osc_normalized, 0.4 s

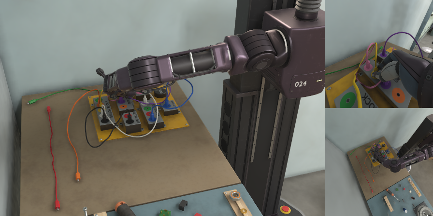R -325 -479 38, -57 -22 -79, -39 92 2, 0, tips 15 31 105, 13 49 107, 6 38 52, -8 36 47, -18 35 43. Base. Camera 978 -711 829, -80 25 -55, 30 95 -1

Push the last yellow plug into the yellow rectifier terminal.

[-0.004, -0.002, 0.018, 0.000, 0.000, 0.000, 1.00, -0.022, -0.164, 0.098, -0.038, 0.171, 0.115, 0.000, 0.000, 0.032, 0.000, -0.009, 0.019, 0.004, -0.012, 0.021, 0.000, 0.000, 0.000]
